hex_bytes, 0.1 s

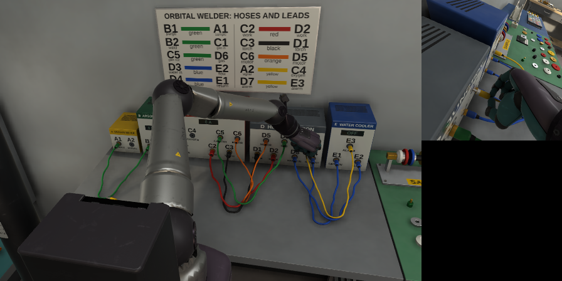R 295 670 978, 7 95 31, 98 0 -21, 0, tips 17 37 107, 19 54 109, 7 44 66, -10 42 58, -21 41 53. Base. Camera 761, -3 53 85, 100 5 0

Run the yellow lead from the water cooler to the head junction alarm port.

800800800800800800FFF7F98167F68077ED7EE8008007F3800800800800800800800800800
